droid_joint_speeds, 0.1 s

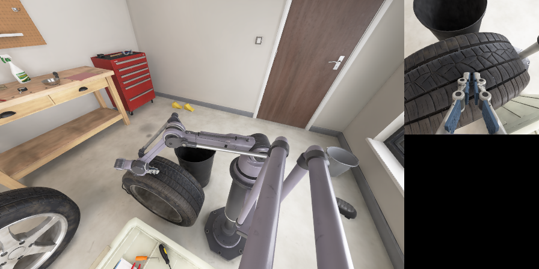R joints -20 83 138 -28 113 -54, 517 77 674, -21 -55 -81, -93 37 -1, 6. Camera 36 403 1396, 33 -69 -64, -90 -43 0

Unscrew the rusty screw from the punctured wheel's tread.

[-0.17, 0.05, 0.13, -0.39, -0.07, -0.55, 1.00]
